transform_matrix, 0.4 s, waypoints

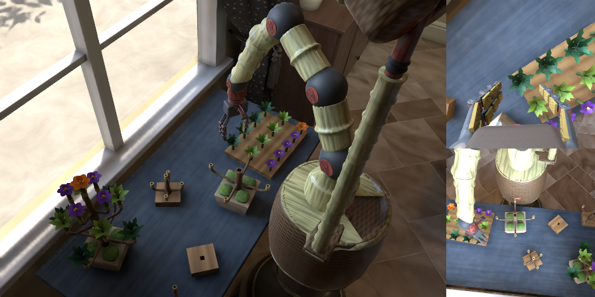R 528 -197 139, 0 1 -100, -52 -85 0, 89. Base. Camera -83 839 1390, 36 -56 -75, -82 -56 3
matrix: 0.851 -0.525 -0.002 0.528 -0.525 -0.851 0.007 -0.197 -0.005 -0.005 -1.000 0.139; gripper: 0.089
base: 0.000 0.000 0.000

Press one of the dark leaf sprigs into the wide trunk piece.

matrix: 0.851 -0.525 -0.003 0.529 -0.525 -0.851 -0.001 -0.195 -0.002 0.002 -1.000 0.088
